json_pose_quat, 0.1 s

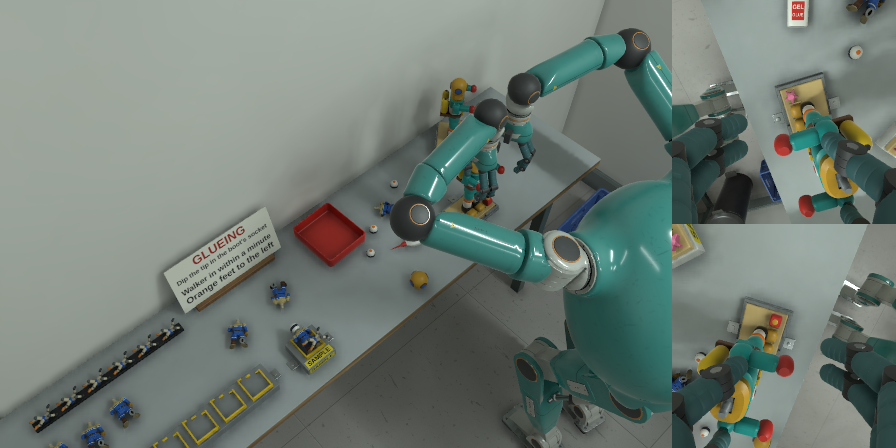R 409 76 200, 2 1 -100, -88 -47 -2, 57, tips 0 -38 144, 12 37 146, -12 37 147. L 392 187 200, 3 -1 -100, 98 -20 3, 58, tips 0 39 145, 12 -37 147, -12 -37 147. Base. Camera -356 1027 1475, 52 -31 -80, -54 -84 -3
{"right": {"position": [0.409, 0.076, 0.200], "rotation": [0.007, -0.856, 0.517, -0.007], "gripper": 0.057, "thumb": [0.000, -0.038, 0.144], "index": [0.012, 0.037, 0.146], "middle": [-0.012, 0.037, 0.147]}, "left": {"position": [0.392, 0.187, 0.200], "rotation": [0.015, 0.775, 0.631, 0.009], "gripper": 0.058, "thumb": [0.000, 0.039, 0.145], "index": [0.012, -0.037, 0.147], "middle": [-0.012, -0.037, 0.147]}, "base": [0.000, 0.000, 0.000]}

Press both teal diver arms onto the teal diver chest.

{"right": {"position": [0.409, 0.076, 0.182], "rotation": [-0.007, -0.857, 0.515, 0.000], "gripper": 0.058, "thumb": [0.000, -0.038, 0.146], "index": [0.012, 0.036, 0.146], "middle": [-0.012, 0.036, 0.147]}, "left": {"position": [0.392, 0.188, 0.182], "rotation": [0.003, 0.777, 0.630, -0.002], "thumb": [0.000, 0.038, 0.145], "middle": [-0.012, -0.038, 0.147]}}
